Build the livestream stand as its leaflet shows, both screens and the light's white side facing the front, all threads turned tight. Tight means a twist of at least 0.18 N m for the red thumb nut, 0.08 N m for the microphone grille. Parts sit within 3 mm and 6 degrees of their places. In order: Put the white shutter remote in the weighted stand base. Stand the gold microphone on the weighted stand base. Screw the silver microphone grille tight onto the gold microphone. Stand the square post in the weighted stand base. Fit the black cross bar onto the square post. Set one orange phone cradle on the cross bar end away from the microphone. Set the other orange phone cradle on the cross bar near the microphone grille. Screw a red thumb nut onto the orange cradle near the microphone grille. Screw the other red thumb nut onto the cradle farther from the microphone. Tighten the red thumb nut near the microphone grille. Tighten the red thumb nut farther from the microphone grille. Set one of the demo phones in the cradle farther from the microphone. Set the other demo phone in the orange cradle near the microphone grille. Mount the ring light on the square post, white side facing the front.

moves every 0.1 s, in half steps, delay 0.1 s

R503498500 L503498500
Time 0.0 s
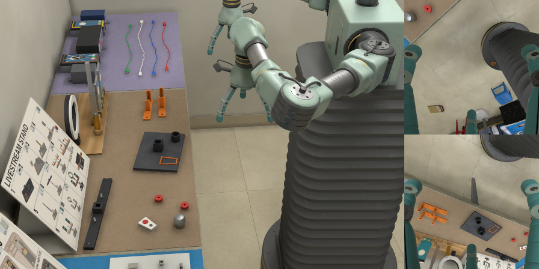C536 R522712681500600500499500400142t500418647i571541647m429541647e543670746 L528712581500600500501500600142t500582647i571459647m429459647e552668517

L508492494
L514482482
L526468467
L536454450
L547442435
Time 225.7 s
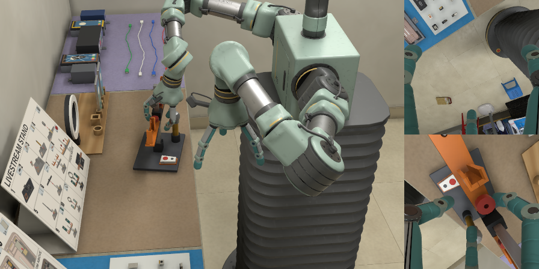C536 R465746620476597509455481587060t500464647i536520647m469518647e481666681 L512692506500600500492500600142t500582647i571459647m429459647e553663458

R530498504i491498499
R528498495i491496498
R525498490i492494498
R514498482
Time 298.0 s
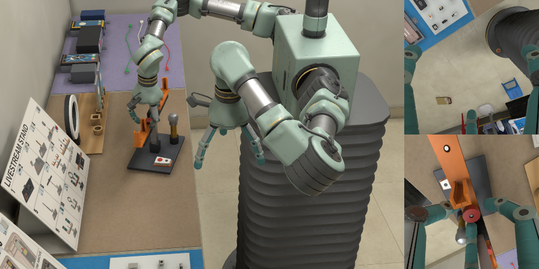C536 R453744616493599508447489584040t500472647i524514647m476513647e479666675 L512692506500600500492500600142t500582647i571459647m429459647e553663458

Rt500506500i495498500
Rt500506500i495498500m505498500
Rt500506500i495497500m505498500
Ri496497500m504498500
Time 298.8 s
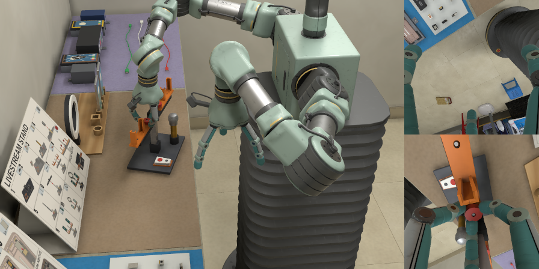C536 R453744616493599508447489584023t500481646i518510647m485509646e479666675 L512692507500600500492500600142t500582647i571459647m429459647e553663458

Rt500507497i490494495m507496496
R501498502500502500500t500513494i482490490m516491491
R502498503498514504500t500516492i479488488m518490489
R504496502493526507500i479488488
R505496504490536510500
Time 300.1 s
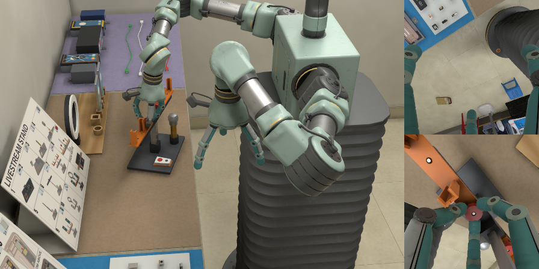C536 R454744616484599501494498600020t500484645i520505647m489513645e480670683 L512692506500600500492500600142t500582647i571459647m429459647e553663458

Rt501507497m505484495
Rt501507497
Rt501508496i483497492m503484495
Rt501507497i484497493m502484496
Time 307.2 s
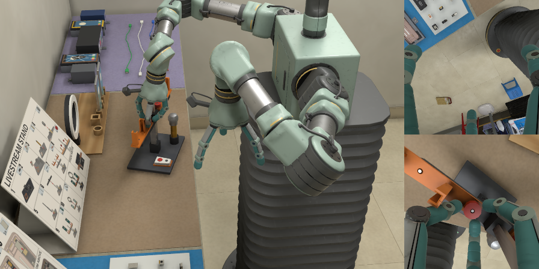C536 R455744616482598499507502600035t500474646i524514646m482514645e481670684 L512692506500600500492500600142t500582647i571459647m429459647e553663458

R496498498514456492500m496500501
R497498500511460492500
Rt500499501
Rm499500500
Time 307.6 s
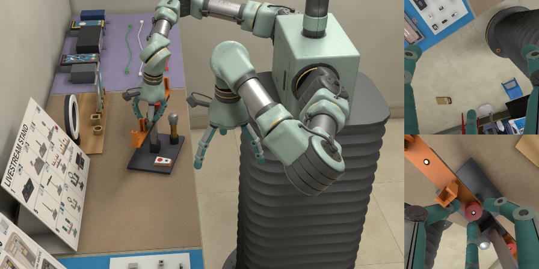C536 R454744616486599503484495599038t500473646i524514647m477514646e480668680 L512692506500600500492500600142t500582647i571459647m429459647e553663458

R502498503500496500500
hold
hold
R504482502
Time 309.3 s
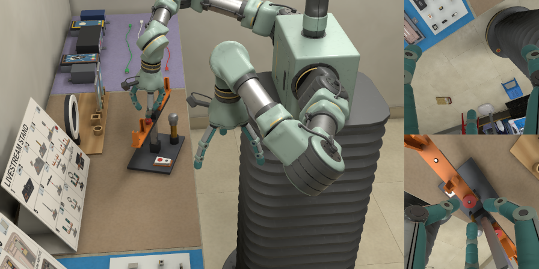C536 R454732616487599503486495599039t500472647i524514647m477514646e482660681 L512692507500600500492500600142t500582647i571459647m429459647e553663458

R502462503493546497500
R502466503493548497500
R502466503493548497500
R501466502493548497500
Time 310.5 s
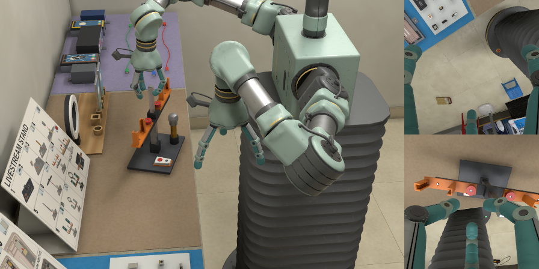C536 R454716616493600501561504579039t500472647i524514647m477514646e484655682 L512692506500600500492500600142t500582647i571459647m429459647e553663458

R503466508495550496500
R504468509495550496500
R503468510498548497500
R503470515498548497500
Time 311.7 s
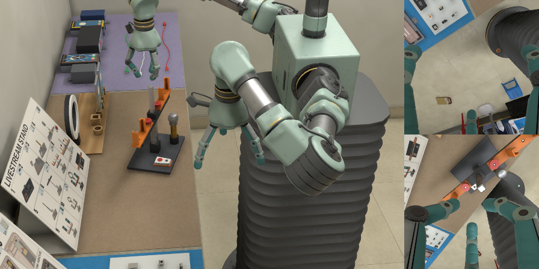C536 R455705624500600498600501506039t500472647i524514647m477514646e487653689 L512692507500600500492500600142t500582647i571459647m429459647e553663458

R508506531498548494500
R509508530498548494500
R509510530501548494500e502526520
R508514529501548494500e501528519
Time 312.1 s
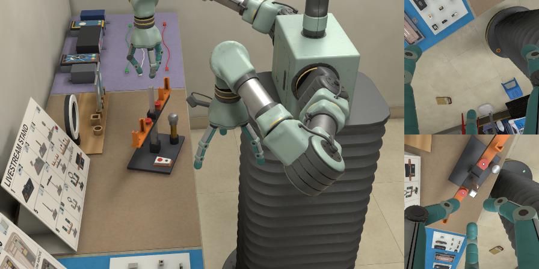C536 R456706628502600497598497479039t500472647i524514647m477514646e488656693 L512692506500600500492500600142t500582647i571459647m429459647e553663458

R507516527501548494500e502528520
R505516528501550494500e504522519
R506518525501550494500
R507518524501548494500
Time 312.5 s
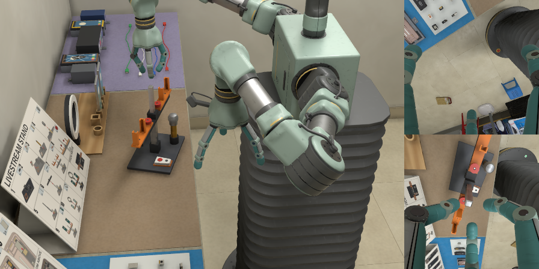C536 R457709633505600497588494453039t500472647i524514647m477514646e489660696 L512692507500600500492500600142t500582647i571459647m429459647e553664458

R507520524501548494500
R507522524501548494500
R506524525501548494500
R506524523501548494500
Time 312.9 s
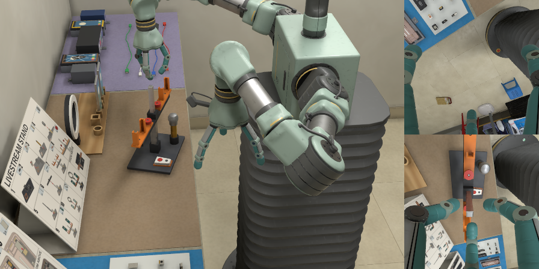C536 R458712636507600496571492430039t500472647i524514647m477514646e490663700 L512692507500600500492500600142t500582647i571459647m429459647e553664458

R505526521503548493500
R507528520503548493500
R507540520503544493500
R506556518502538496500
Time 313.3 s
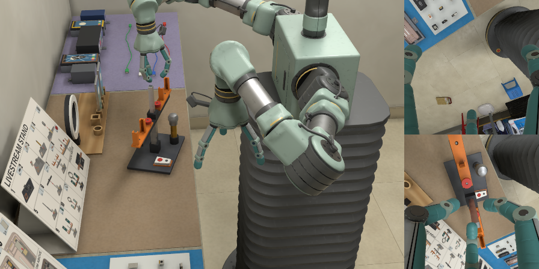C536 R458717640509599495549491414039t500472647i524514647m477514646e491668703 L512692507500600500492500600142t500582647i571459647m429459647e553664458

R505580514502526496500
R503596510
R503592505
R501576502
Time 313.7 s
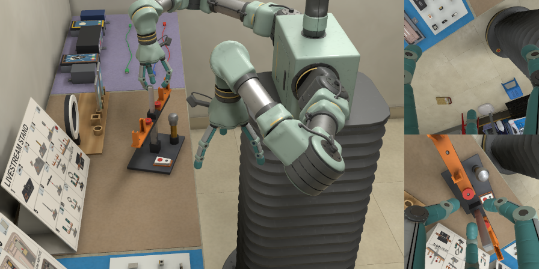C536 R459730642510599495536491407039t500472647i524514647m477514646e491677704 L512692507500600500492500600142t500582647i571459647m429459647e553664458

R503546500
R503522500
hold
hold
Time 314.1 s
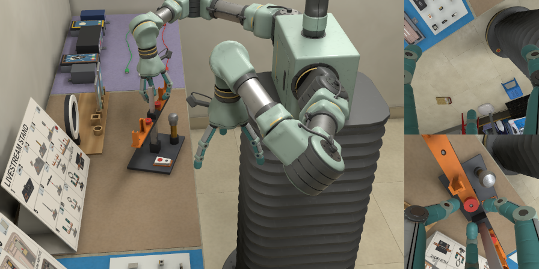C536 R459738642511599495536491407039t500472647i524514647m477514646e491681705 L512692507500600500492500600142t500582647i571459647m429459647e553664458

hold
R503508500
R502518499
R502524499498498501500
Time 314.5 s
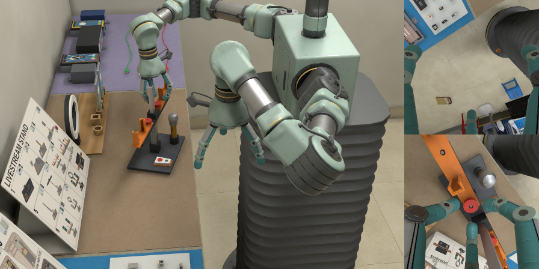C536 R459739641511599495536491407039t500472647i524514647m477514646e491682704 L512692507500600500492500600142t500582647i571459647m429459647e553664458

R502524499497494502500
R503520500496488505500
R504516502496480505500
R502512503495476506500
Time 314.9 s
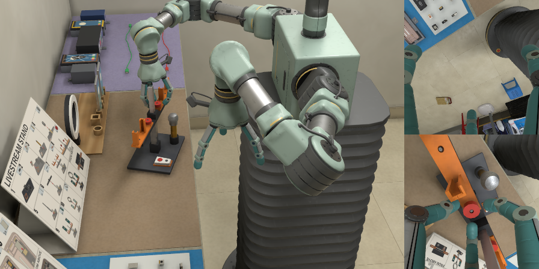C536 R459743641509599493542490410039t500472647i524514647m477514646e491684705 L512692507500600500492500600142t500582647i571459647m429459647e553664458

R502506503495474506500
R504502502495480506500
R503500500m499500501
hold
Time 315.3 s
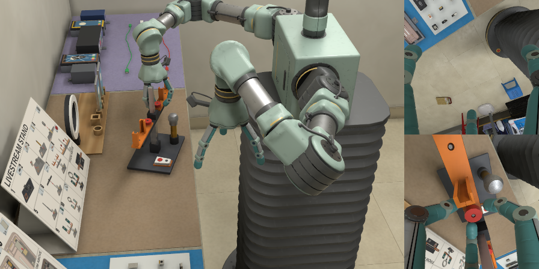C536 R459744641507599492552489415039t500472647i524514647m477513646e492685707 L512692507500600500492500600142t500582647i571459647m429459647e553664458

Rt500505500i496498500m502499501
Rt500506500i496497500m504498500
Rt500506500i496497500m505498500
Rt500506500i496497500m505498500
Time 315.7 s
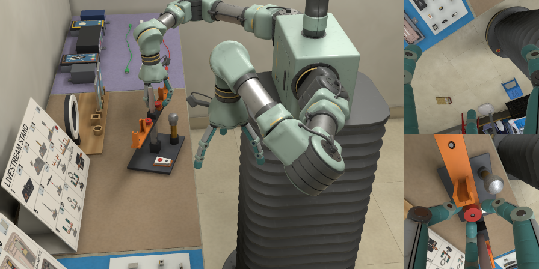C536 R459745641507599491553489416030t500478647i520512647m480511647e492685707 L512692507500600500492500600142t500582647i571459647m429459647e553664458

Ri495498500m504498500
Rt500509497i490494496m510494496
Rt500517491i480488488m520489488
Rt500501499i498498499m500500501
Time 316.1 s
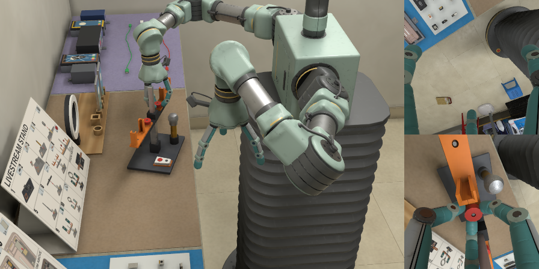C536 R459745641507599491553489416021t500482647i517510647m486508645e492685707 L512692507500600500492500600142t500582647i571459647m429459647e553664458

Ri497498500
Rt500501500i497498499m499500501
R501498502502502499500t500506498i491495496m507496496
R501498502502514496500t500508497i489494495m510495495
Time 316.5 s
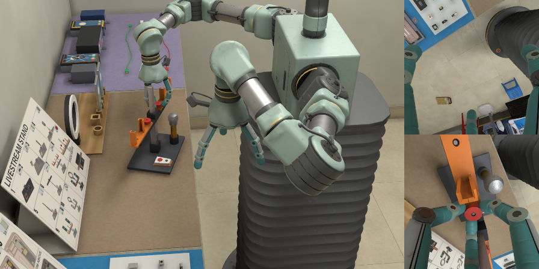C536 R459745641507599492553489416022t500481647i518510647m485508646e492685706 L512692507500600500492500600142t500582647i571459647m429459647e553664458

R501498502505526494500t500505498i492496497m506497497
R500498500509536491500i492496496
R500498500510542490500m504497498
R500498500510544490500t500501500i495499499m497501501
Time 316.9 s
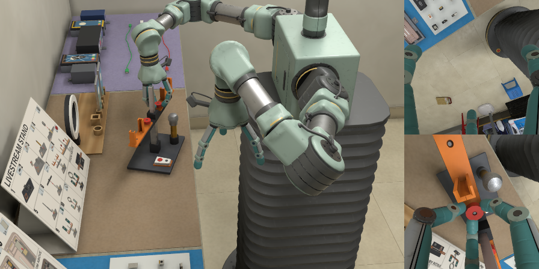C536 R458745641509599494538491408022t500482647i522510648m488508645e491685704 L512692507500600500492500600142t500582647i571459647m429459647e553664458

R502498499510544490500i493499499m496501502
R502498499512542489500t500501500i490499498m495501502
R503498498512542489500i487499497m498500501
R503498498512544489500t500502499i485498496
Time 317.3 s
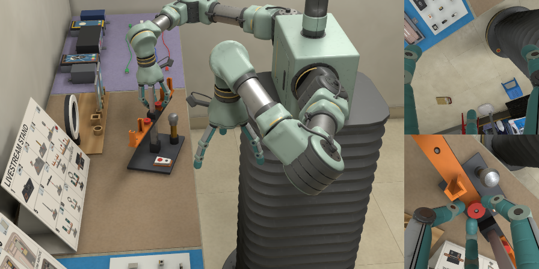C536 R458744641514599498515496401025t500481647i523508649m484509647e489685702 L512692507500600500492500600142t500582647i571459647m429459647e553664458

R500498497511542492500i485499495
R500500500508530494500i489499496m502499499
Rt500502499i490499496
R500502503m503498498
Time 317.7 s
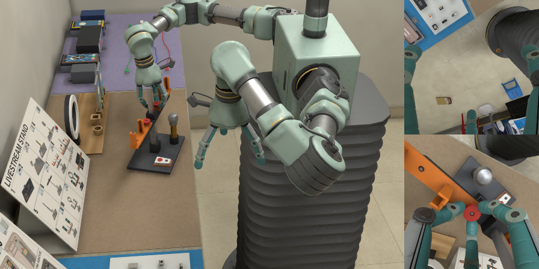C536 R458744641517599500496500400023t500481647i516510647m482511648e488685700 L512692506500600500492500600142t500582647i571459647m429459647e553664458

Rm503497498
Rt500502499i490498496m504496498
Ri490497495
R501500502t500502499
Rm505495498
R501500502503498500500t500493499i498502496m496500498
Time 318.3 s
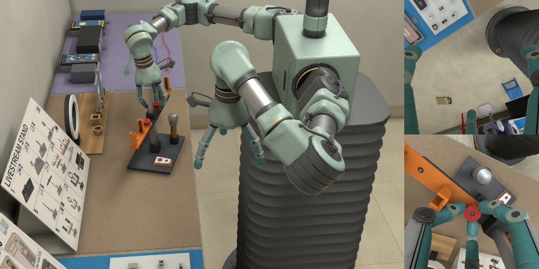C536 R458744641518598499495500400023t500481647i517510647m483511647e488685700 L512692507500600500492500600142t500582647i571459647m429459647e553664458

R501500502501494502500t500490499i500503496m494500498
R501500502498490501500t500490499i501503496m493501498
R504500502497488502500t500492500i501502498m495503501
R504498502495484503500i502501499
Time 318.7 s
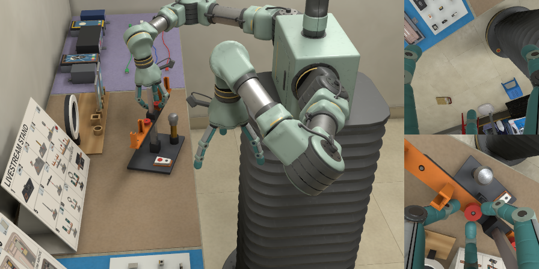C536 R458744641517599499500499400036t500471645i519513643m477512645e488685700 L512692507500600500492500600142t500582647i571459647m429459647e553664458

R507498503495478503500t500500501i503501501
R505498504493474505500t500502501i504500503m500501501
R505498504492472506500t500503501i504500503
R505498504493478505500
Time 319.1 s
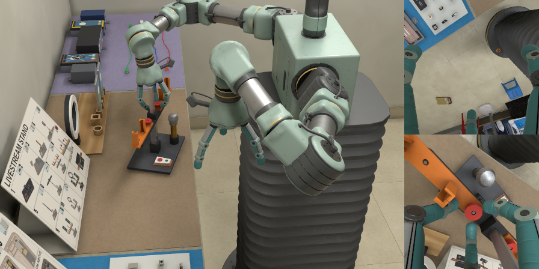C536 R458744641515599498513496401040t500471646i523514646m476514647e489685701 L512692507500600500492500600142t500582647i571459647m429459647e553664458

Rt500502500
R503498500498494501500
R503498500
hold
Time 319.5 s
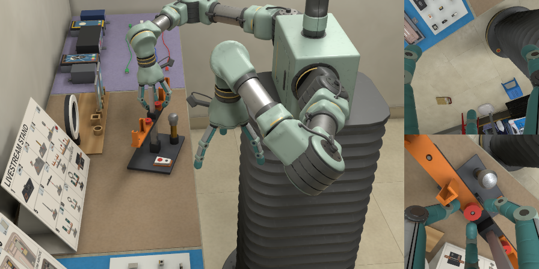C536 R458744641514599497519494402039t500473647i524514646m476514647e489685702 L512692507500600500492500600142t500582647i571459647m429459647e553664458

hold
R504498502498488504500
R504500502493476507500
R505498504491466509500
R505498504490460510500
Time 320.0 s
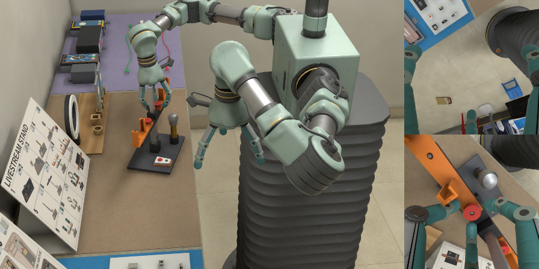C536 R459745641512599496527493404039t500473646i524514646m476514647e490685704 L512692507500600500492500600142t500582647i571459647m429459647e553664458

R504498502490458510500t500499500
R504500502490458510500
R503500500493468507500
Rm501502499
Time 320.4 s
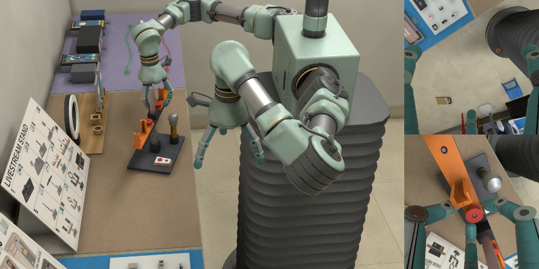C536 R459745641508599493548490413039t500473646i524514646m476512647e492685706 L512692507500600500492500600142t500582647i571459647m429459647e553664458

R503498500
Rt500504500i497498500m504500500
Rt500512500i491494500m509495501
Rt500512500i490494500
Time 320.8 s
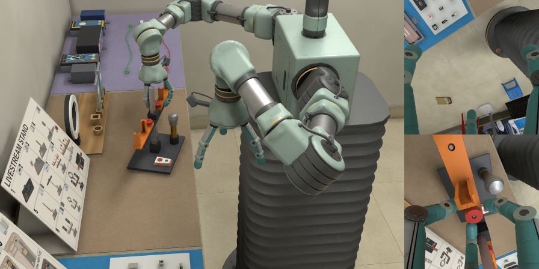C536 R459745641507599492553490416035t500475647i522513646m479513646e492685706 L512692507500600500492500600142t500582647i571459647m429459647e553664458

Rt500502499i497498499m502498499
Rt500507496i489493494m509494494
R503498500t500515491i480488487m518490488
Rt500521489i475485484m523487485
